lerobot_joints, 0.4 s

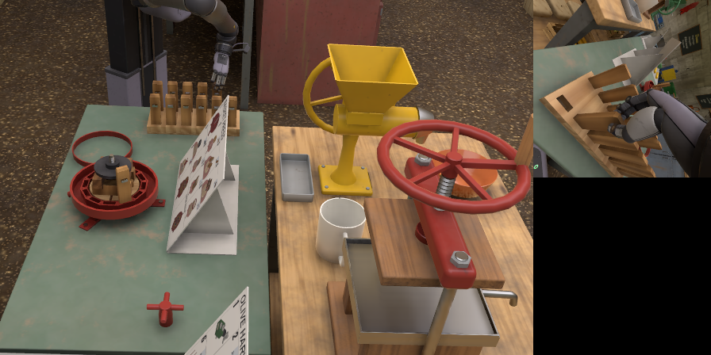R joints 105 19 48 126 -99 -92 159, 327 -105 135, -22 -13 -97, 51 -86 0, 10, tips 13 27 104, 20 49 105, 6 48 106, -8 34 54. Torso joints 828. Base. Camera 1346 -1772 1225, -35 72 -60, 88 47 6
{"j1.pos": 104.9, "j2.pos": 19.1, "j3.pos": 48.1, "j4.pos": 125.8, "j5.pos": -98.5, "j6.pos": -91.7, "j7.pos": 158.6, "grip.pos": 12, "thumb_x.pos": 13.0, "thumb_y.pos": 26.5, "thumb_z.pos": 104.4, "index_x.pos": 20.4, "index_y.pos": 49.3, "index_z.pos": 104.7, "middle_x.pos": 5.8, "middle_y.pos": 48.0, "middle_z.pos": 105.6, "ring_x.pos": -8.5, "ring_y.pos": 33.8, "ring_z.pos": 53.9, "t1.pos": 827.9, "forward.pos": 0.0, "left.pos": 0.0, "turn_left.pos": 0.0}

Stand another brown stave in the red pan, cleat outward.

{"j1.pos": 116.0, "j2.pos": 25.3, "j3.pos": 55.1, "j4.pos": 131.7, "j5.pos": -88.6, "j6.pos": -97.4, "j7.pos": 152.9, "grip.pos": 0, "thumb_x.pos": 12.7, "thumb_y.pos": 29.4, "thumb_z.pos": 103.7, "index_x.pos": 20.3, "index_y.pos": 48.9, "index_z.pos": 104.6, "middle_x.pos": 5.6, "middle_y.pos": 45.5, "middle_z.pos": 104.5, "ring_x.pos": -8.5, "ring_y.pos": 33.8, "ring_z.pos": 53.7, "t1.pos": 827.5, "forward.pos": 0.1, "left.pos": 0.2, "turn_left.pos": 0.0}
